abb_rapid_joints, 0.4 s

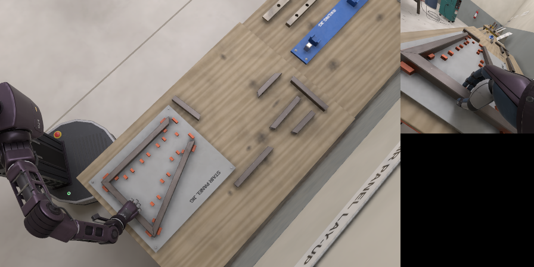R joints -32 126 -36 97 -141 -42 -122, 361 -420 886, -5 17 -98, 85 53 4, 26, tips 13 19 105, 18 58 106, 3 57 106, -11 57 102, -23 55 91. Torso joints 632. Base. Camera 623 -559 2347, 7 24 -97, 96 -28 0
MoveAbsJ [-31.8,126.3,-35.6,96.9,-140.8,-41.5,-121.7], vmax, fine, tool0;
g_MoveTo 26.0;
Set_thumb [13.4,18.8,104.5];
Set_index [18.1,57.6,105.8];
Set_middle [3.2,57.2,105.6];
Set_ring [-10.6,57.0,102.4];
Set_little [-23.4,55.3,91.4];
Set_torso [631.8];
Set_base [0.0,0.0,0.0];

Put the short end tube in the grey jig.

g_MoveTo 39.0;
Set_thumb [12.4,13.6,104.4];
Set_index [18.1,65.5,104.9];
Set_middle [3.2,65.2,104.8];
Set_ring [-10.6,65.7,102.5];
Set_little [-23.9,65.7,91.4];
Set_base [-0.1,0.0,0.0];
